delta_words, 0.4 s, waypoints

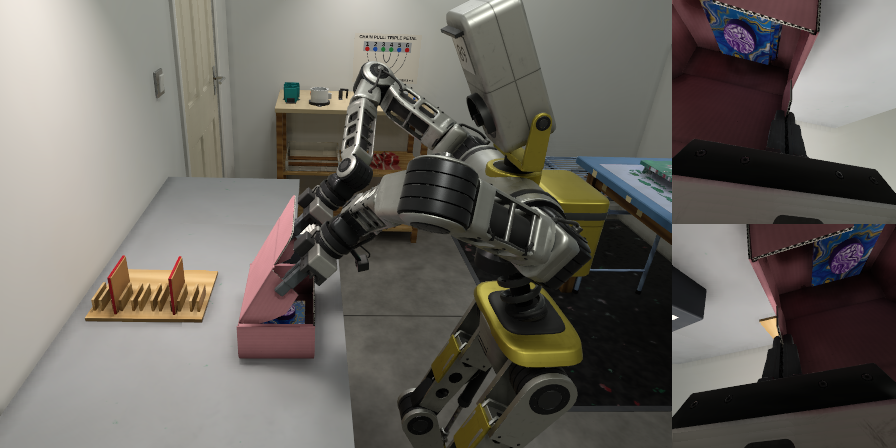R -87 536 1009, -68 73 -2, 3 -1 -100, 2. L -80 535 801, -68 73 -3, 5 0 -100, 2. Base. Camera 698, 2 45 89, 100 -4 0

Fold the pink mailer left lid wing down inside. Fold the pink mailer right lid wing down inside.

R right 15 down 17 tipnear 1 tipleft 10 close 2 L right 14 down 17 tipleft 10 open 22 B500500500
